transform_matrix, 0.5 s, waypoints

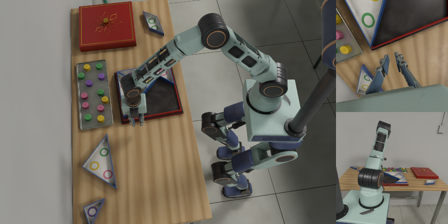R 572 77 71, 0 1 -100, -100 -10 0, 22. Base. Camera 420 749 1378, 1 -48 -88, -100 -1 -1
matrix: 0.100 -0.995 0.003 0.572 -0.995 -0.100 0.007 0.077 -0.007 -0.003 -1.000 0.071; gripper: 0.022
base: 0.000 0.000 0.000

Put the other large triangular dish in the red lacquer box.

matrix: 0.099 -0.995 0.000 0.573 -0.995 -0.099 0.005 0.078 -0.005 0.000 -1.000 0.069
base: 0.107 0.059 0.133
